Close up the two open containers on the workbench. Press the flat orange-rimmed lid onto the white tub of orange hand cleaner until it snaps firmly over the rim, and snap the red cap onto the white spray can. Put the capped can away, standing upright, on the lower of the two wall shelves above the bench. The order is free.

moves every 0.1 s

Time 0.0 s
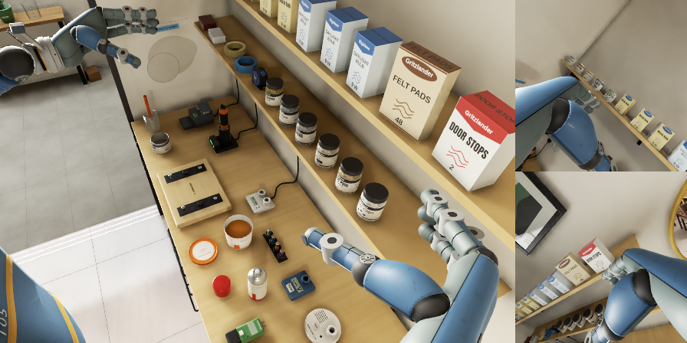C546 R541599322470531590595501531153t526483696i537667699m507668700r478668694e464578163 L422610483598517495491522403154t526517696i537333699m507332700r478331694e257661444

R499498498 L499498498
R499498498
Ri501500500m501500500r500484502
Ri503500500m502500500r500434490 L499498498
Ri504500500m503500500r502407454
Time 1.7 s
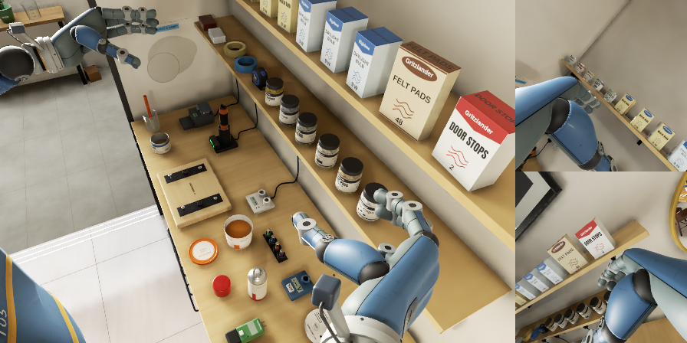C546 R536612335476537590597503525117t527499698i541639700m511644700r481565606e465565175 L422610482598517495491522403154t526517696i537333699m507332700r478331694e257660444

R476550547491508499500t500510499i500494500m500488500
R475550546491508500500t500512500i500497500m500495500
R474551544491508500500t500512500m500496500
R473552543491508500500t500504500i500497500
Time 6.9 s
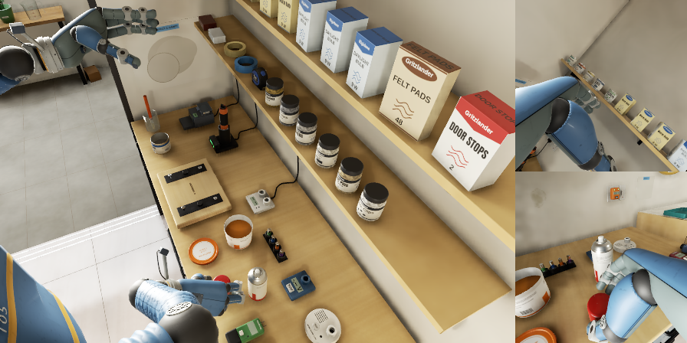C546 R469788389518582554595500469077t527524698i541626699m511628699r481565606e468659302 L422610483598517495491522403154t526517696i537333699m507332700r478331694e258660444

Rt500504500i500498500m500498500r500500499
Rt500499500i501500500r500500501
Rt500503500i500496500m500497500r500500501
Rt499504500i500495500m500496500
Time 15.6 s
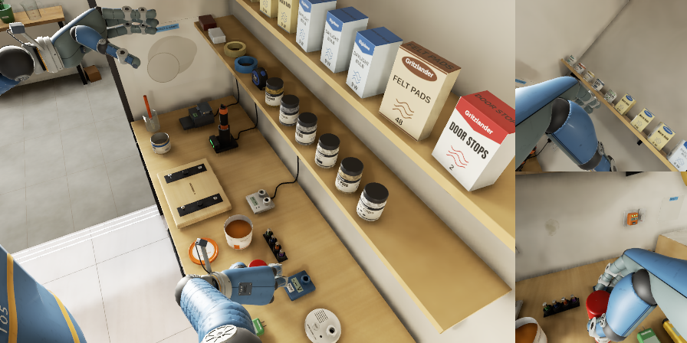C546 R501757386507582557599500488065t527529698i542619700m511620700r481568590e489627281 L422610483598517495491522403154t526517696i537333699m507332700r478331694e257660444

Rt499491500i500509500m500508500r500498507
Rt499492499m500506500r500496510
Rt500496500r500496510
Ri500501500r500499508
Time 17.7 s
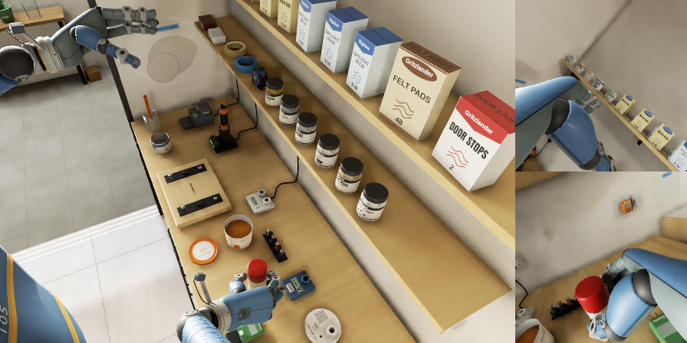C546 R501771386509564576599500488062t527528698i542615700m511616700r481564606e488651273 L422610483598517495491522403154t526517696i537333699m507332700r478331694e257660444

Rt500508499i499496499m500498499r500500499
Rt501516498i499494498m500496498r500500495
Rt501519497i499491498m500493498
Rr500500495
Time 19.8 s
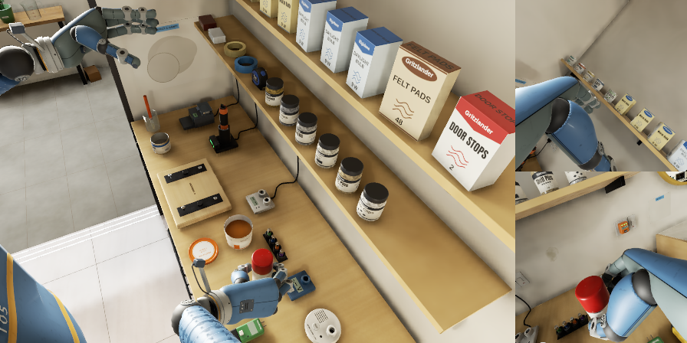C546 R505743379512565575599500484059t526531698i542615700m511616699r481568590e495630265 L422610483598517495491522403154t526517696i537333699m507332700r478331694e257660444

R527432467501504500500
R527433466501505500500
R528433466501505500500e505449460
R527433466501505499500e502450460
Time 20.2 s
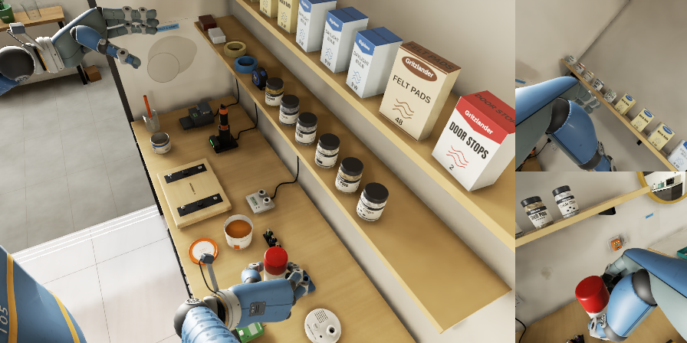C546 R513725370516565575598500479059t526531698i542615700m511616699r481568590e498613253 L422610483598517495491522403154t526517696i537333699m507332700r478331694e257660444

R527432465501505499500e499450458
R527432465500505499500e496451457
R527432465500506500500e493451457
R528432465500506500500e489452459
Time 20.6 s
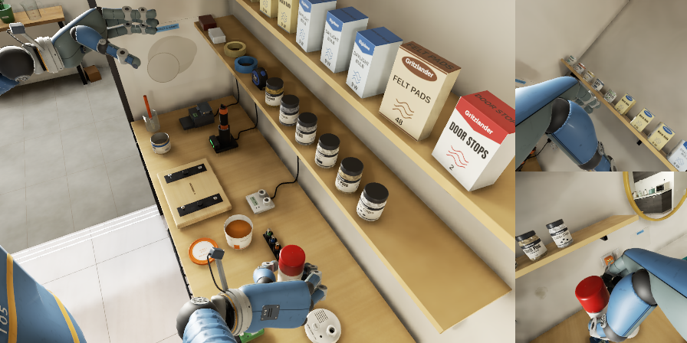C546 R523703358521565573596500473059t526531698i542615700m511616699r481568590e497597238 L422610483598517495491522403154t526517696i537333699m507332700r478331694e257660444

R528432465501506499500
R527433465501505499500
R527432465501506499500
R527432465500506499500
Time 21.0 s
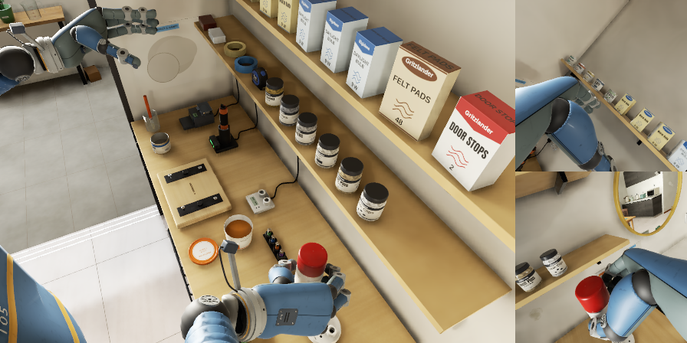C546 R532683347525564572594500467059t526531698i542615700m511616699r481568590e492582224 L422610483598517495491522403154t526517696i537333699m507332700r478331694e257661444

R529432466500506499500
R530434467500506499500e477465462
R536436471500506499500e478470467
R541439476500505500500
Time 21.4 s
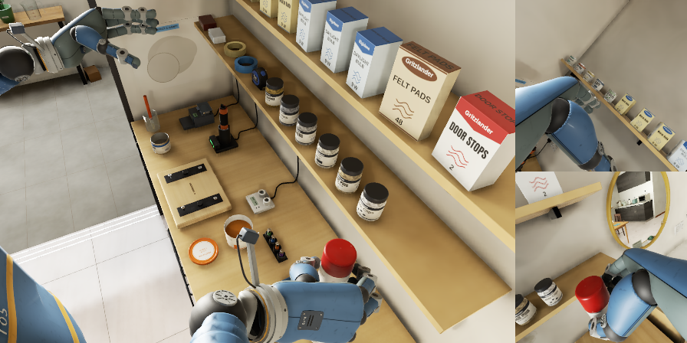C546 R542663337530565570592500461059t526531698i542615700m511616699r481568590e485570210 L422610483598517495491522403154t526517696i537333699m507332700r478331694e257661444

R548446483500505500500t503518497r500501500
R553452491500504499500
R558462499500504499500
R561470507
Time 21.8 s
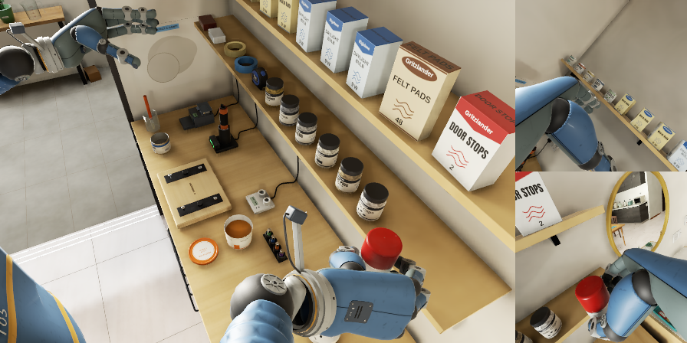C546 R559650335531565569591501458059t527531698i542615700m511616699r481569590e480563206 L422610483598517495491522403154t526517696i537333699m507332700r478331694e257660444

R562479513501503498500e510503530
R561487518e514509536
R559493521e517514541
R556497523e516515544
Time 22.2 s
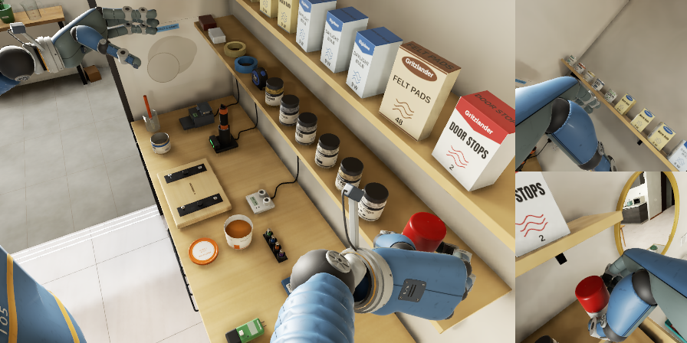C546 R579646341532565569590501457059t527531698i542615700m511616699r481569590e482563215 L422610483598517495491522403154t526517696i537333699m507332700r478331694e257660444

R548498520e515516542
R538498516e512514536
R523498509e509512526
L498497497
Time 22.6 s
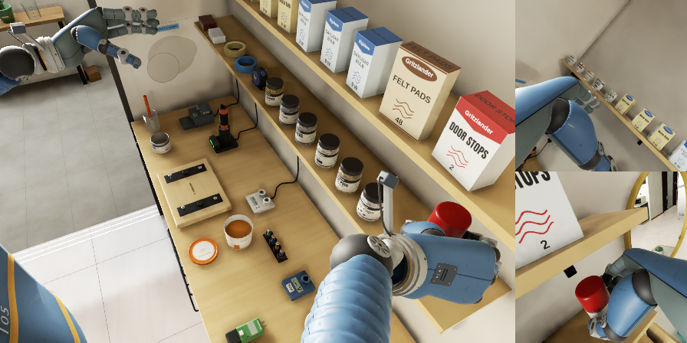C546 R591646346532565569590501457059t527531698i542615700m511616699r481569590e485566224 L422610483598518495491522403154t526517696i537333699m507332700r478331694e257661443

hold
hold
hold
hold
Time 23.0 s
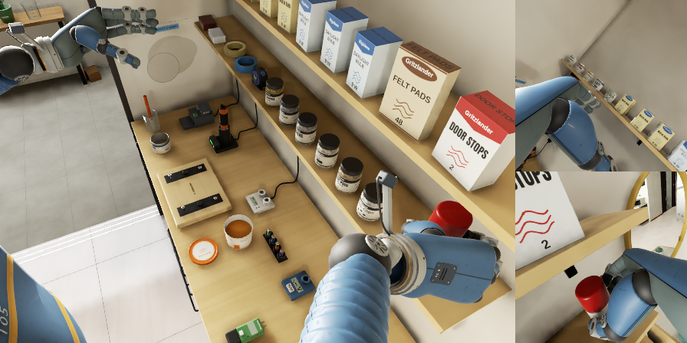C546 R591646347534564569590500456059t527531698i542615700m511616699r481569590e486567225 L422610483598517495491522403154t526517696i537333699m507332700r478331694e257661443

hold
hold
hold
hold
hold
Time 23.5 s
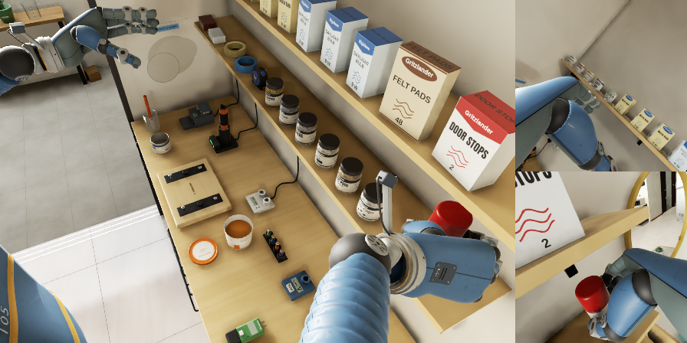C546 R591647347534564569590500456059t527531698i542615700m511616699r481569590e486567225 L422610483598517495491522403154t526517696i537333699m507332700r478331694e257661444

R499503497
R499508497
R499511497
R500510498
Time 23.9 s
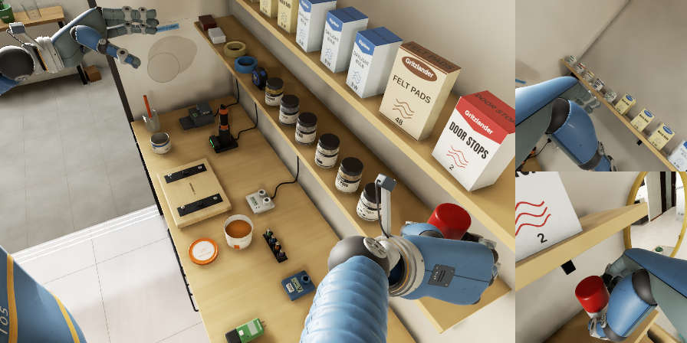C546 R591649347534564569590500456059t527531698i542615700m511616699r481569590e487568225 L422610483598517495491522403154t526517696i537333699m507332700r478331694e257660444

R500508498
R499507497
R498504497
R498502497500500501500
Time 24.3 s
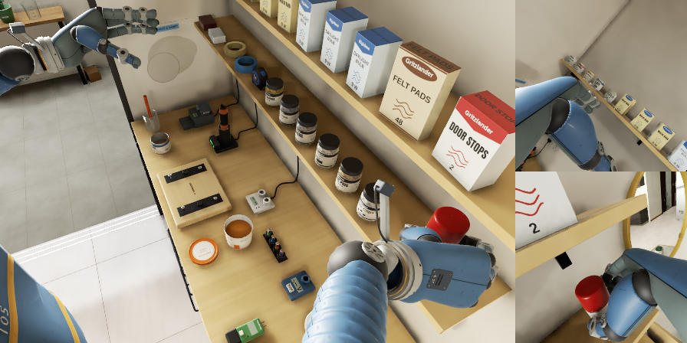C546 R592651347534564569590499456059t528531698i542615700m511616699r481569590e487570225 L422610483598517495491522403154t526517696i537333699m507332700r478331694e257661444

hold
hold
hold
hold
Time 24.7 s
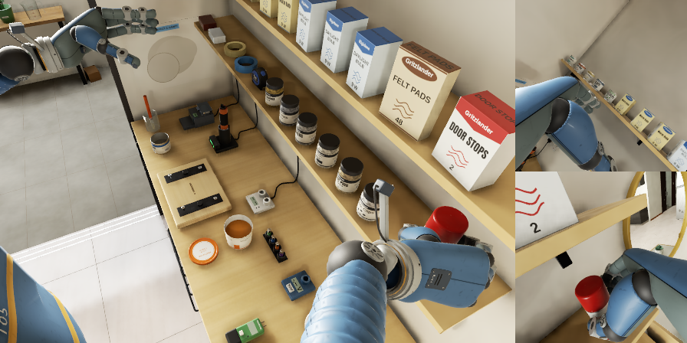C546 R591651347534564569590500456059t528530698i542615700m511616699r481569590e487570226 L422610483598517495491522403154t526517696i537333699m507332700r478331694e257660444

R500500497
Rt501514498i499492499m499494499
Rt500505500i500497500m500498500
Rt500499500i500501500m500501500
Rt500498500i500502500m500502500
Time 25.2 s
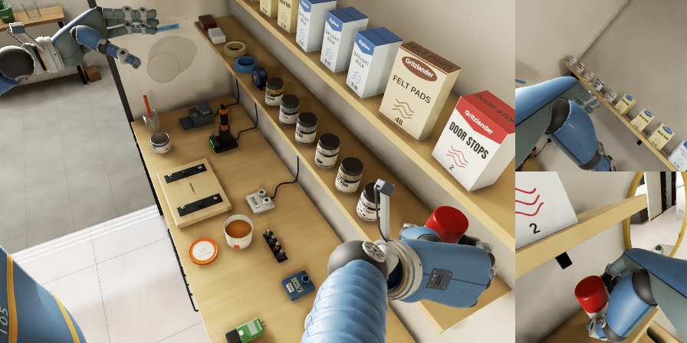C546 R591651347534564569590500456061t528529698i542616700m511616699r481569590e487570226 L422610483598517495491522403154t526517696i537333699m507332700r478331694e257660444

Rt500498500i500504500m500504500
Rt500497500i500504500m500505500
R499498498t499489500i500512500m500511500r500497507
Rt499491500m500510500r500496510
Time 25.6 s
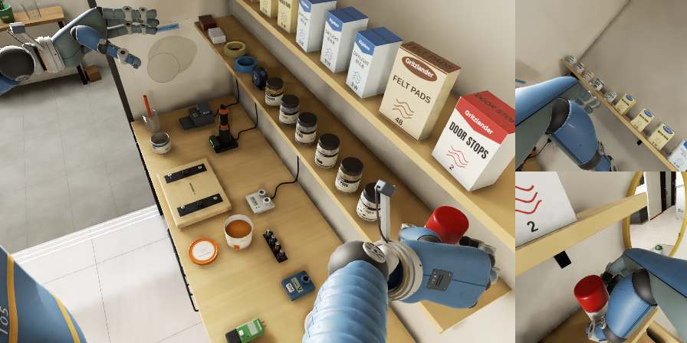C546 R592652347534565569590500456079t527521698i542626700m511626700r481567594e487570226 L422610483598517495491522403154t526517696i537333699m507332700r478331694e257660444

Rt499496500i499507500r500496511
Rr500499508
Rr500500506
hold
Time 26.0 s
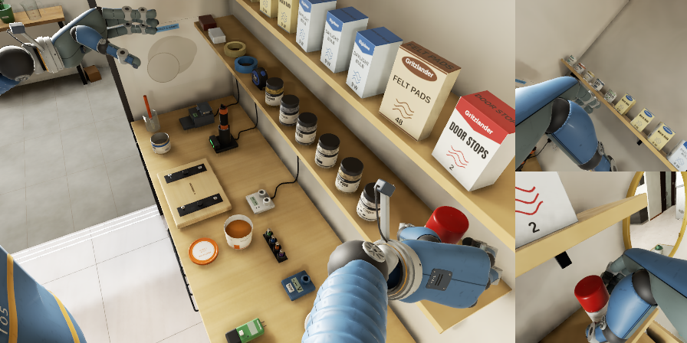C546 R591651347534565569590500456084t527519698i541629700m511630700r481565605e487570226 L422610483598517495491522403154t526517696i537333699m507332700r478331694e257660444

hold
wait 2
Li501500500m501500500r500513502
Li503500500m502500500r500559493
Li504500500m503500500r502597452
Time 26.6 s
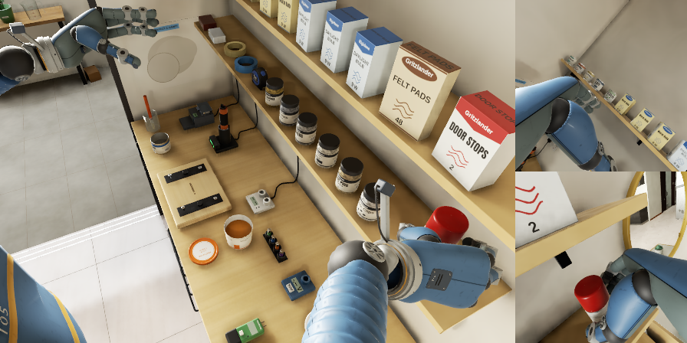C546 R591651347533565569590500456084t527519698i541629700m511630700r481565606e487570226 L422610483598517495491522403154t526517696i538333699m508332700r478357695e257660444

Lm503500500r503579421
Lr503535432
Lr502506467
Lr501500487
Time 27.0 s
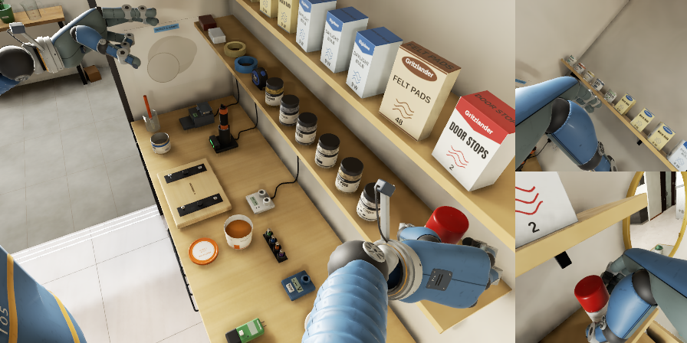C546 R591651347533565569590500456084t527519698i541629700m511630700r481565606e487570226 L422610483598517495491522403154t526518696i541333699m511332700r481436616e257660444

hold
R496498492t500498500i500503500m500503500 L502502498502501501500t500492502i501509501m500508500
R492497483 L508510498505503502500t500488502m500512500r500500499
R485496469 L518521498510505504500t500491501i500507500m500512500
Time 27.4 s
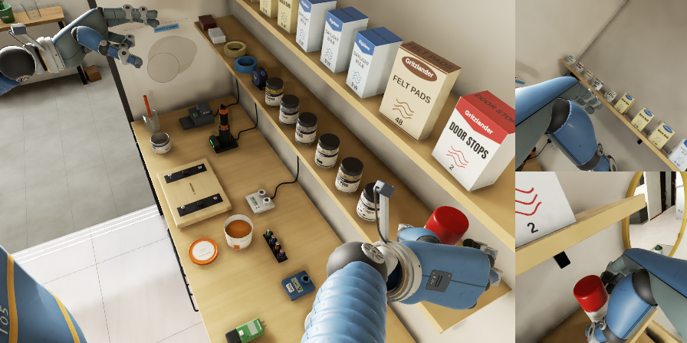C546 R591651346534565569590500456088t527518698i542632700m511632700r481565606e487569224 L423611483598519494490523403143t527510698i542341700m511340700r482435607e257660444

R479496457 L527532497514508505500t500496500i500505500m500505500
R478496459 L527532496514508505500t500501500i500501500m500501500
R484498471 L519523496t500492501i500505501m500504500r500500497e505484512
R492499485 L508511497505502502500t500498500i500501500m500501500r500500499e501479510
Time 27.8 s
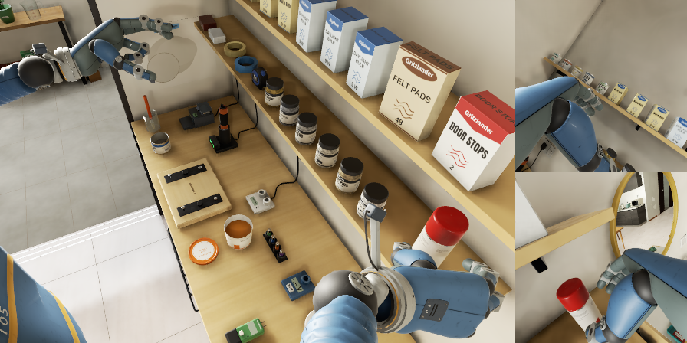C546 R585650334534564569590500456089t527518698i541632700m511633700r481565606e484568212 L431621482596524489481536409133t527505699i542345700m511346700r482435606e258658446

Rt500499500 Lt500494501i500504501m500503500r500500499e500475509
R498499498 Lt500502499i500499500m500499500r500500501e498475508
L500498498t500502499r500500501e500474509
Lm500498500e498477508
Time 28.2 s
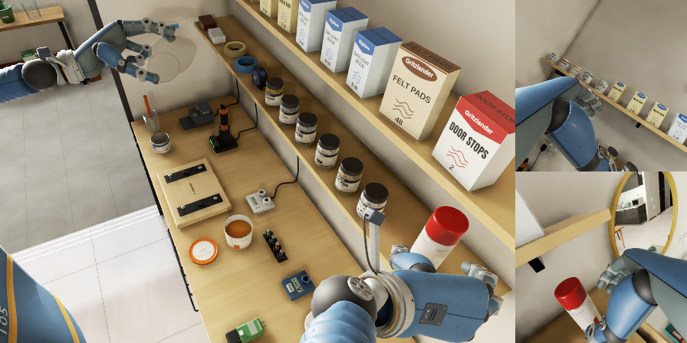C546 R584650333534564569590500456089t527517698i541632700m511633700r481565606e484567211 L432623482596525489480537409130t527503698i542347700m511347700r482436606e256651447

Le500477508
Le501476508
hold
Le501478507
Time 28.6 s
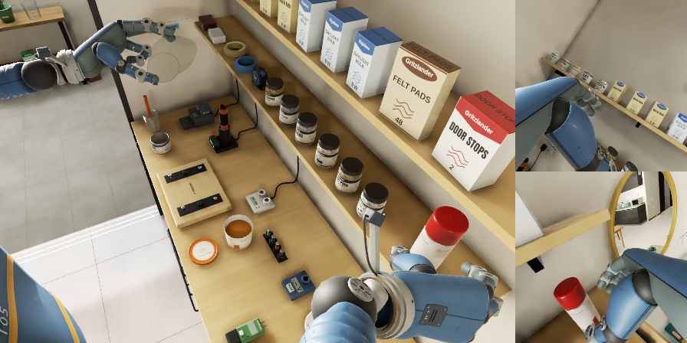C546 R584650333533565569590500456089t527517698i541632700m511633700r481565606e483567211 L432622482596525490480537409132t527504698i542347700m511346700r482436606e254644448

Le503477507
hold
Le504478507
Le504478507
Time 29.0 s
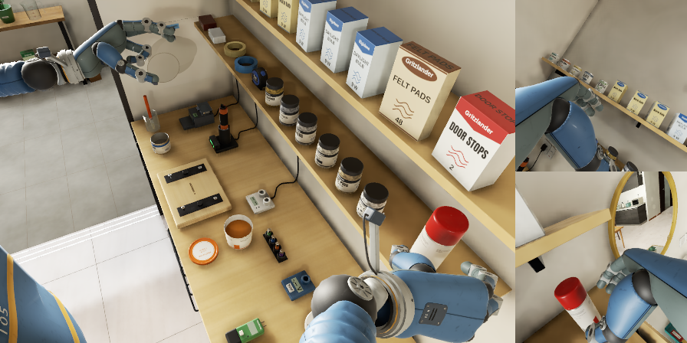C546 R584650333533565569590500456089t527517698i541632700m511633700r481565606e484567211 L432623482596525490481537409132t527504698i542347700m511346700r482436606e253639448

hold
Le505478507
hold
R499498497t500497500i500503500m500503500 L500499498e505480507
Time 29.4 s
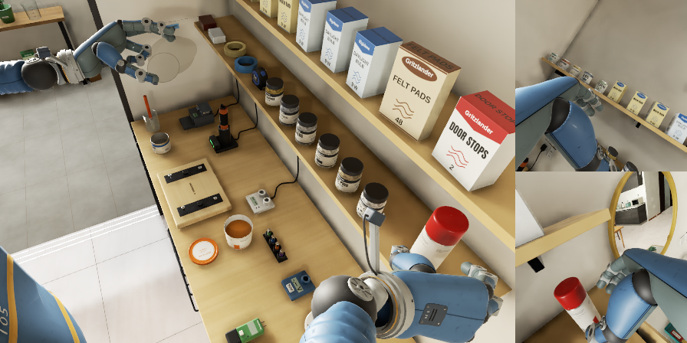C546 R584650333533565569590500456089t527517698i541632700m511633700r481565606e484567211 L432622482596525490480537409132t527504698i542347700m511346700r482436606e252633448

R490498486t500495500i500506500m500505500e500503490 L510510498505503502500e513490512
R479497471 L522525497511507505500e522496519
R472498464 L534539497517510507500
R471498465 L540546496520511508500
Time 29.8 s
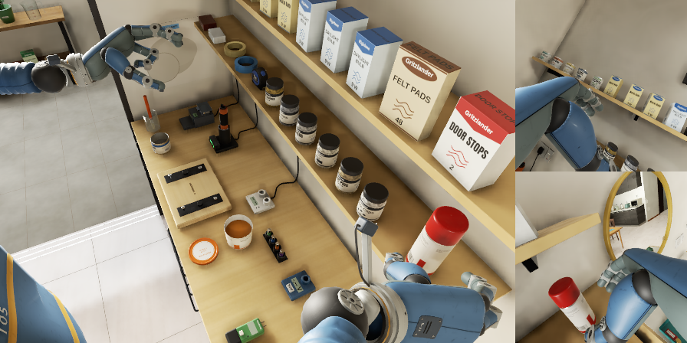C546 R579650327534564568589500455099t527513698i542638700m511637699r481565606e482567203 L437629482594530486474544414132t527504698i542347700m511346700r482435606e256631452

R478500476 L541549495521511509500
L541551496521511510500
L538551495521511510500
L536550494520511509500
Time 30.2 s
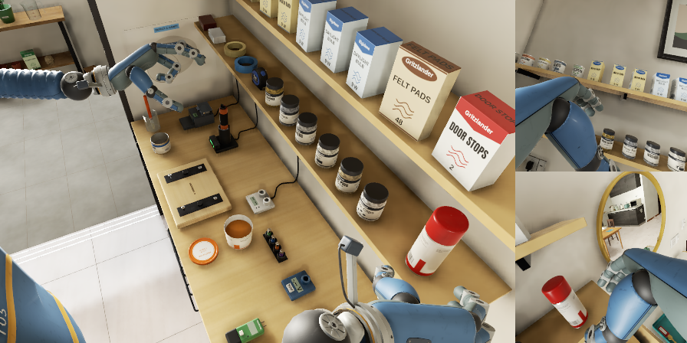C546 R574650322534564569590500456099t526512698i542638700m511637699r481565606e480568197 L450646480589542482459560431132t527504698i542347700m511346700r482435606e268632460

R498499498 L532549492520510509500
L529548490520510509500
L526548488521510509500
L525550486521511509500e553461525
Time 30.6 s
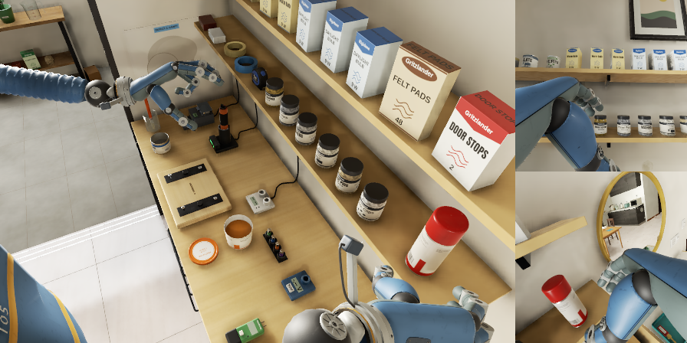C546 R574650322534565569590500456099t526512698i542638700m511637699r481565606e479567197 L459660478584552482447568448132t527504698i542347700m511346700r482435606e280628467

L523551484521512510500e556462524
R500499498 L520553482521512510500e556466520
L517552480521512510500
L513553478521512510500
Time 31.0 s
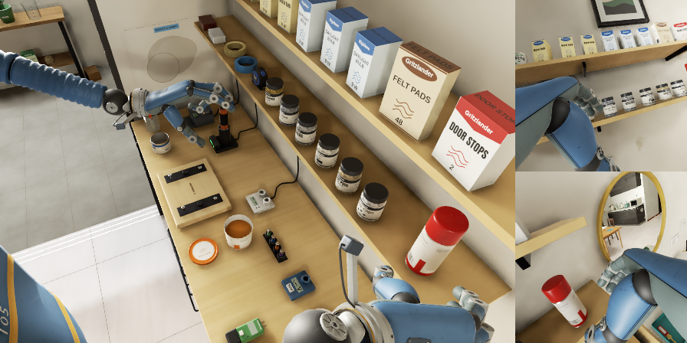C546 R574650322534565569590500456099t526512698i542638700m511637699r481565606e479567197 L467680473575564486434572476132t527504698i542347700m511346700r482435606e295618473

L510553476521512510500
L505553473522512510500
L501553471522512509500
L497554467521512509500
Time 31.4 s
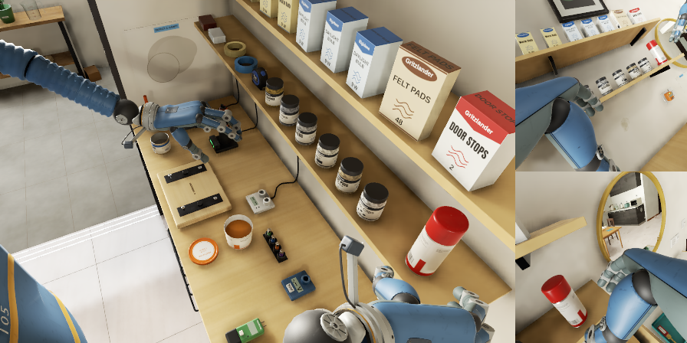C546 R574650321534565569590500456099t526512698i542638700m511637699r481565606e479567196 L469698466567574493426567502132t527504698i542347700m511346700r482435606e308613476

L492555465521512509500
L488555462521512510500e534500504
L483555460521512510500e531501503
L479555457521512509500
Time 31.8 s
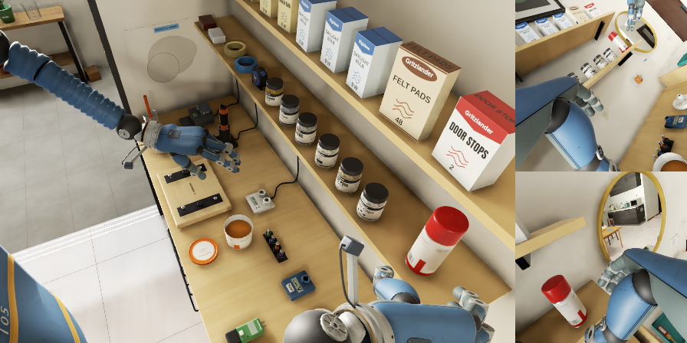C546 R574650322534565569590500456099t526512698i542638700m511637699r481565606e479567196 L467714457560580502422558524132t527504698i542347700m511346700r482435606e317613477

L477556455521512509500
L475557455521512509500
L476557455521513509500
L476559457521513509500
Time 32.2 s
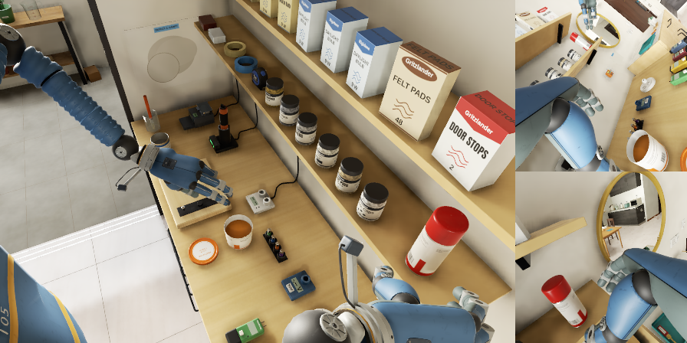C546 R574650321534565569590500456099t526512698i542638700m511637699r481565606e479567197 L458735443553583516422541548132t527504698i542347700m511346700r482435606e328612477

L478559460521512509500
L479561464521511508500e580507489
L482562468520510506500e578519486
L485563474519509504500e572530484
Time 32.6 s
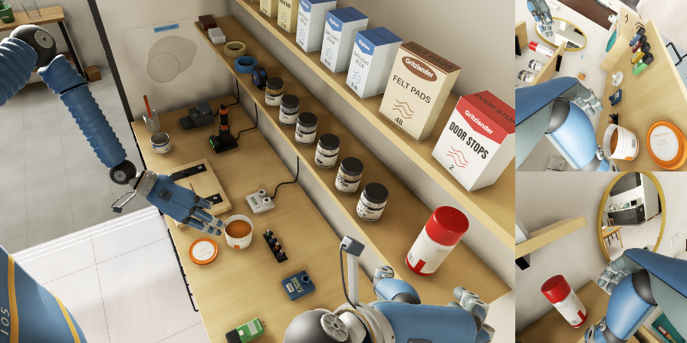C546 R574650321534565569590500456099t526512698i542638700m511637699r481565606e479567197 L452752434550582527426524563132t527504698i542347700m511346700r482435606e351613474

L488558481516507502500
R498498499 L492549487513506501500
L495535492509504500500
L497520496
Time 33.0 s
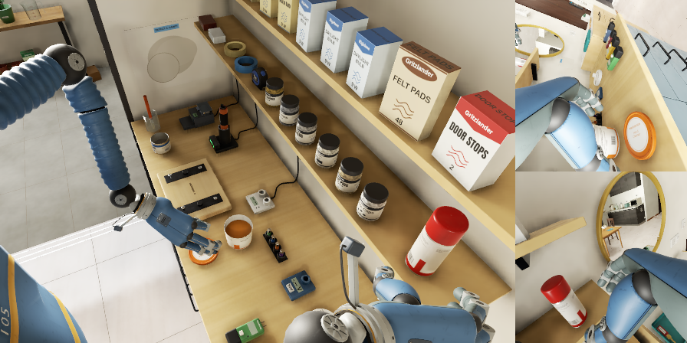C546 R574650321534565569590500456099t526512698i542638700m511637699r481565606e479567197 L449772429551577539431510572132t527504698i542347700m511346700r482435606e367624469

L498508498
hold
hold
hold
hold
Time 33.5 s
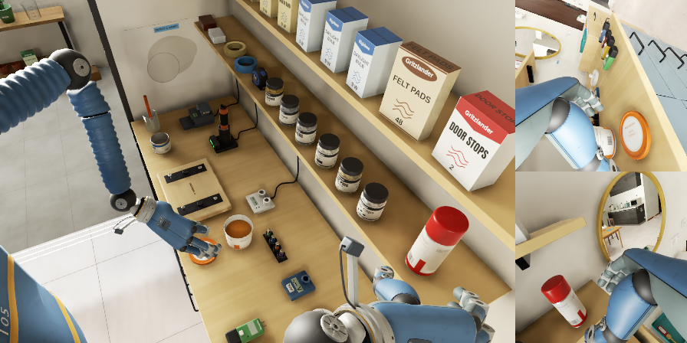C546 R574650321534564569590500456099t526512698i542638700m511637699r481565606e479567196 L449774428551576539432508572132t527504698i542347700m511346700r482435606e369626469

hold
hold
R498498500 L498497499
hold
hold
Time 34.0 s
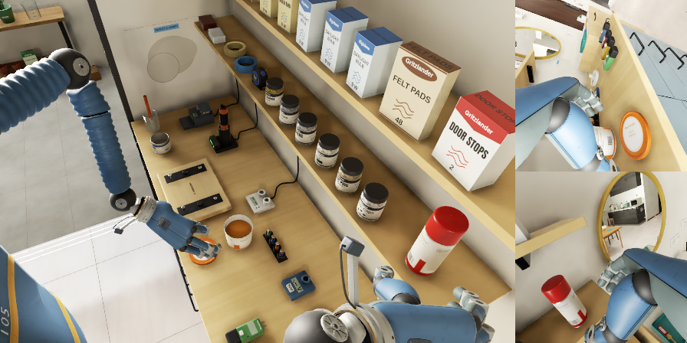C546 R574650321533564569590500456099t526512698i542638700m511637699r481565606e479567197 L449774428551577539432508572132t527504698i542347700m511346700r482435606e369626469

R498498500
hold
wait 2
L499503499502500498500t500498500i500502499m500503500
L498508499504500495500t500495501i499500500m500502500
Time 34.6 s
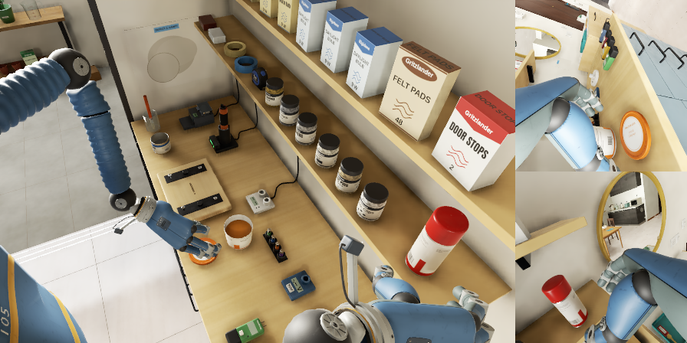C546 R574650322533565569590500456099t526512698i542638700m511637699r481565606e479567197 L449774428551576539432508572131t527504698i542347700m511347700r482435606e369626469

L496515498508500491500t500487501i500504500m500506500r500499497
L496520497510500487500t500499500i500501500m500501500r500500501
L495525497512500485500t500504499r500500501
L494528497513500484500e507563484
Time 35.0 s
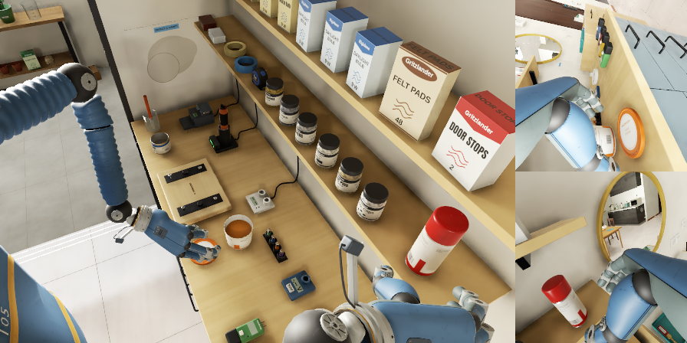C546 R574650322533565569590500456099t526512698i542638700m511637699r481565606e479567197 L449780428559566546432510573124t527499698i541349700m511350700r482435606e371638467

L494529497512500486500e506561482
L495529497510500488500e506555481
L496526497507501492500e506542483
L497522498e505530487
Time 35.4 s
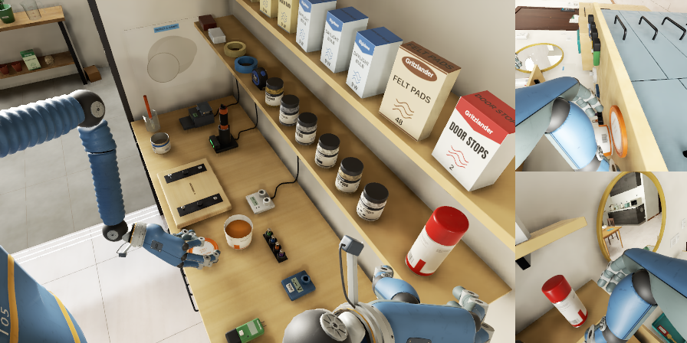C546 R574650322533565569590500456099t526512698i542638700m511637699r481565606e479567197 L448788428568551553434511574127t527502698i541349700m511349699r482435606e372655461

L498517498
L499513500
L499508499
hold
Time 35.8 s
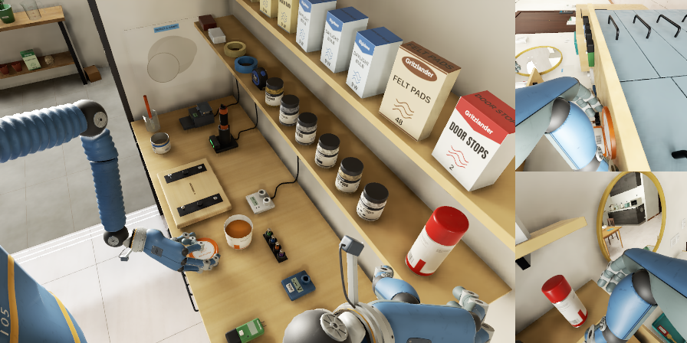C546 R574650322533564569590500456099t526512698i542638700m511637699r481565606e479567197 L448793428569549553434510575127t524502697i541349700m511349699r482435606e373661459

Lt503500501
Lt504500501
Lt505499501
Lt506499501
L498501501499500500500t505497500i501504500m500504500
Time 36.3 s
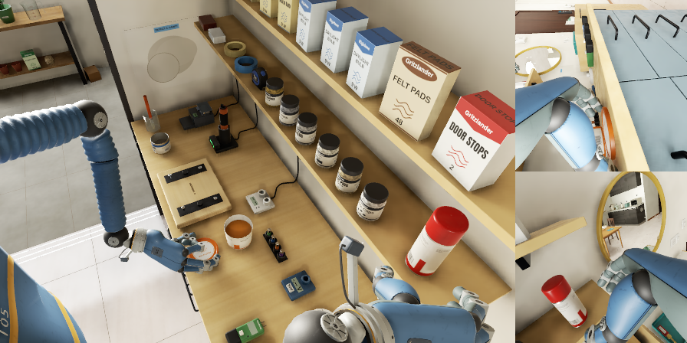C546 R574650322533564569590500456099t526512698i542638700m511637699r481565606e479567197 L448793428568549554434510575127t523502698i541349700m511349699r482435606e373661459

Lt504489500i501512500m500512500
Lm500512500
Lt503488500i501506500m500505500
L498502500t503500500i501501500
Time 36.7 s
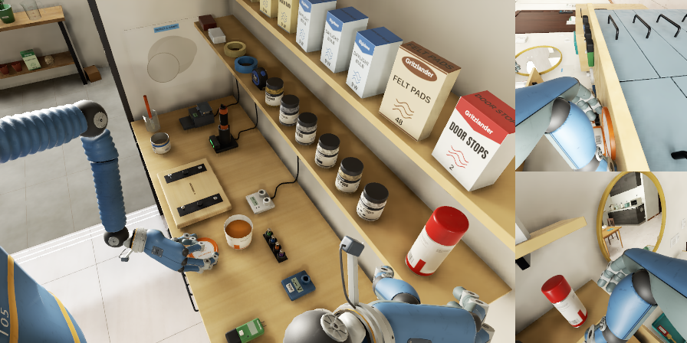C546 R574650322533564569590500456099t526512698i542638700m511637699r481565606e479567197 L448793428569549554434511575109t523493697i541356699m511360700r482435606e373661459

Lt503498501i501503501m500501500r500500499
Lt503496501i501505501m500503500r500500495
Lt504492501i501506501m500504500
Li501505500r500500495
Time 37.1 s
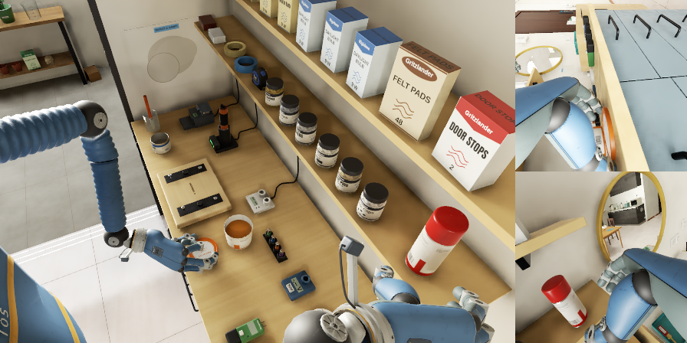C546 R574650321533564569590500456099t526512698i542638700m511637699r481565606e479567197 L448793428569549553434511575107t523493698i541357700m511363700r482435602e373661459

Lt504492501i501506500m500502500r500500495
L498501500i501507500
L498497500t504492500m500502499r500499496
L498492500r500499496
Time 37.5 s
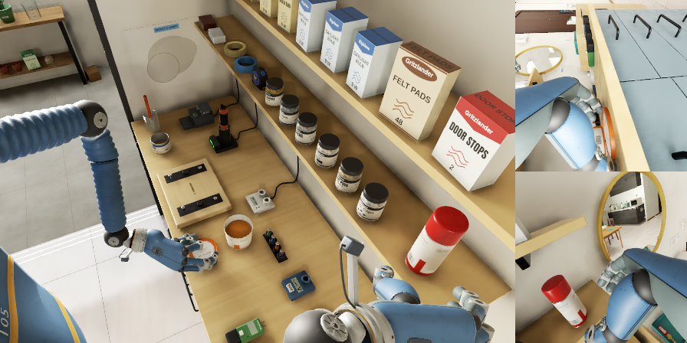C546 R574650322533565569590500456099t526512698i542638700m511637699r481565606e479567197 L448793428569549553434511575105t524492698i541357700m511366699r482434596e373661459

L498485500
L498477499i499508500r500499496
L499464500
L499453500t500492500r500498497e492462516
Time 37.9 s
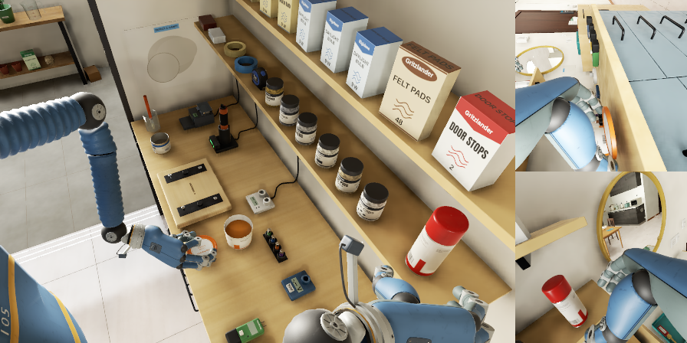C546 R574650322533565569590500456099t526512698i542638700m511637699r481565606e479567197 L448787428568550553434510575104t526492698i542357699m511366699r482433592e372655461

L503442501e490453518
L508439503e489451517
L524449510e497456511
L540464517e507466504
